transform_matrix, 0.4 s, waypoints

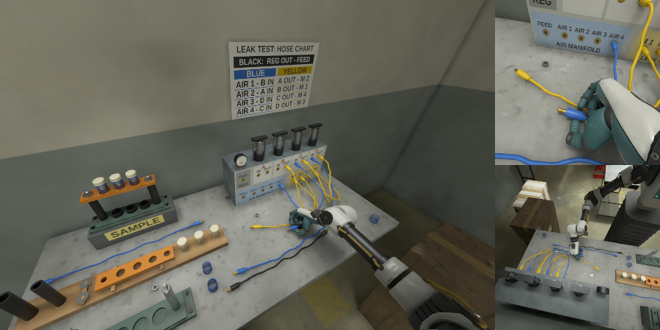R 457 -402 844, 5 48 -87, 100 -10 0, 12, tips 18 27 106, 18 66 107, 6 44 74, -10 40 66, -22 39 59. Base. Head -22 33. Camera 83 -39 1500, 77 -31 -56, -38 -93 0
matrix: 0.082 0.995 0.049 0.457 0.871 -0.095 0.482 -0.402 0.485 0.003 -0.875 0.844; gripper: 0.012; thumb: 0.018 0.027 0.106; index: 0.018 0.066 0.107; middle: 0.006 0.044 0.074; ring: -0.010 0.040 0.066; little: -0.022 0.039 0.059
base: 0.000 0.000 0.000
head: -0.385 0.578

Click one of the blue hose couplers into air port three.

matrix: 0.083 0.995 0.047 0.456 0.871 -0.095 0.482 -0.402 0.485 0.001 -0.875 0.841; gripper: 0.007; thumb: 0.018 0.032 0.106; index: 0.018 0.061 0.107; middle: 0.006 0.044 0.075; little: -0.021 0.039 0.060
